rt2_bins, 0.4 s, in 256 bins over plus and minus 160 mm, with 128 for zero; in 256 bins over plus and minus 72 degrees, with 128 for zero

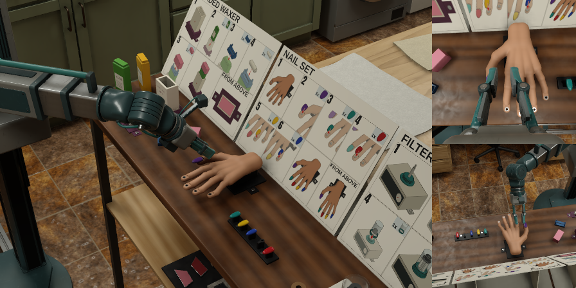R 501 496 113, -1 65 -76, 100 1 0, 21. Camera 1628 -145 1145, -68 40 -62, 52 86 -1

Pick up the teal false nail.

0 203 124 117 127 128 128 199
